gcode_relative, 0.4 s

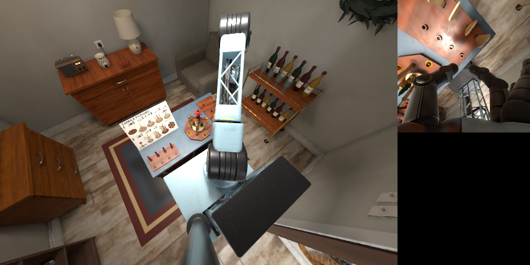R 490 -486 208, -7 -2 -100, -78 -62 6, 24, tips 0 -25 175, 30 124 157, 0 23 178, -30 125 157. Camera -6 165 1150, 40 -28 -87, -57 -82 0

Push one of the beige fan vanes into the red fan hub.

G91 G1 X-13.0 Y-55.6 Z-23.8 A-0.7 B-0.2 C-25.2 S24.2
